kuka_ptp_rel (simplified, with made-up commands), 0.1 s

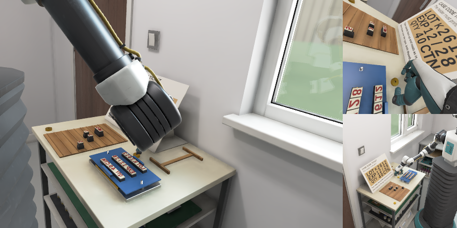R joints -20 38 98 28 -40 12, 346 -432 30, -1 0 -100, 100 -5 -1, 25, tips 16 19 106, 16 75 107, 6 43 74, -10 40 66, -21 39 59. Torso joints 461. Base. Camera -436 -324 458, 91 -26 -33, -24 -97 11

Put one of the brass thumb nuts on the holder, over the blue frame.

PTP_REL {A1 0.23, A2 -0.17, A3 -0.29, A4 0.09, A5 0.02, A6 -0.31}
GRIP(25.9)
